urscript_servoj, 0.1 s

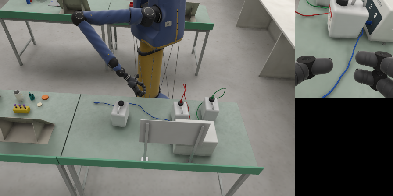R joints 67 111 -107 128 -4 9 139, 489 -536 224, 68 46 -57, 66 -72 20, 31, tips 0 -28 159, 15 26 160, -15 26 160. Torso joints 932. Base. Camera 1556 -1356 1577, -54 43 -73, 58 81 5
servoj([1.1682, 1.9342, -1.8623, 2.2278, -0.0746, 0.1650, 2.4234])
rq_move(203)
set_thumb([0.000, -0.028, 0.159])
set_index([0.015, 0.026, 0.160])
set_middle([-0.015, 0.026, 0.160])
set_torso([0.932])
set_base([0.000, 0.000, 0.0000])

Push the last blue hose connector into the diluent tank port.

servoj([1.1136, 2.0052, -1.7608, 2.2202, -0.2363, 0.1853, 2.3921])
set_middle([-0.015, 0.027, 0.160])
set_base([0.000, 0.000, 0.0002])
